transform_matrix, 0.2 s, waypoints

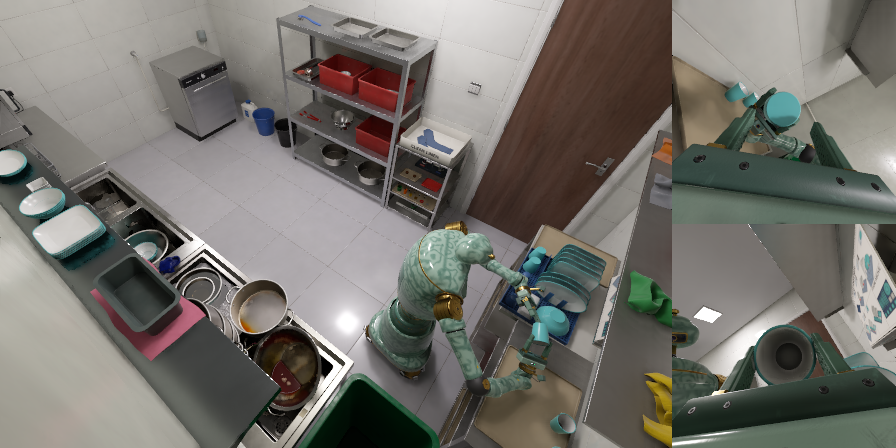R 525 -206 1038, 14 68 72, 98 0 -19, 72. L 507 -95 1041, 29 -95 8, -64 -13 76, 78. Base. Camera -202 -1011 2499, -19 62 -76, 95 30 1
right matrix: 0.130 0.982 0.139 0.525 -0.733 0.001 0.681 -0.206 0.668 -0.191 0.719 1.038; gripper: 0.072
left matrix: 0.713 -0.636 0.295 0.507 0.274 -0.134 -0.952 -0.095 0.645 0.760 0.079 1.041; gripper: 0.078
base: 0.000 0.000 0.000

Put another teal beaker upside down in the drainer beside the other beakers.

right matrix: 0.130 0.982 0.139 0.525 -0.734 0.001 0.679 -0.207 0.667 -0.191 0.720 1.038; gripper: 0.062
left matrix: 0.709 -0.640 0.297 0.519 0.273 -0.139 -0.952 -0.144 0.650 0.756 0.076 1.039
